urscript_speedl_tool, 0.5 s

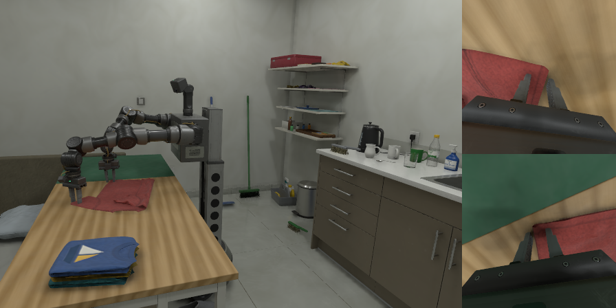R -708 578 1795, 4 100 1, 98 -5 18, 28. L -746 579 1448, 4 100 -2, -92 5 38, 33. Base. Camera 592, 1 21 98, 100 -4 0

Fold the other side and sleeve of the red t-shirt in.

speedl(in_tool([0.000, 0.016, 0.003, 0.00, 0.00, 0.00]), a=5) # right
rq_move(214) # right
speedl(in_tool([0.001, -0.014, 0.002, 0.00, 0.01, 0.00]), a=5) # left
rq_move(202) # left
set_base([0.000, 0.000, 0.000])
